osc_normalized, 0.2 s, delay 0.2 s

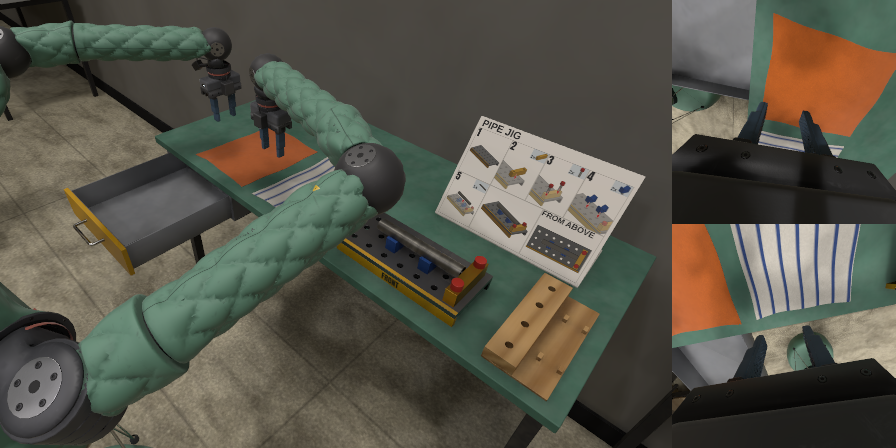R 813 -76 1049, 0 0 -100, -24 -97 0, 51. L 908 170 1043, 0 0 -100, 96 -27 0, 46. Base. Camera -26 -710 1665, 68 35 -64, 48 -87 4

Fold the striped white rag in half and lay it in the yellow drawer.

[0.052, -0.109, -0.071, 0.003, 0.007, 0.224, 0.07, 0.041, -0.156, -0.073, 0.000, 0.000, 0.000, 0.17, 0.000, 0.000, 0.000]
